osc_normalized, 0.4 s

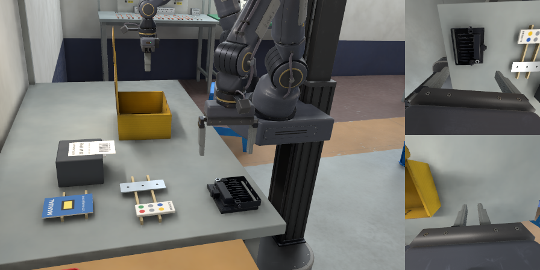R 403 -281 139, 0 0 -100, -8 -100 0, 24. L 315 419 114, -1 0 -100, 99 -12 -1, 110. Base. Camera 622 1189 523, -28 -87 -41, -96 28 6

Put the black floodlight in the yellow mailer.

[0.000, 0.000, 0.000, 0.000, 0.000, 0.000, 0.56, -0.060, 0.128, -0.115, -0.010, -0.009, 0.157, -1.00, 0.000, 0.000, 0.000]
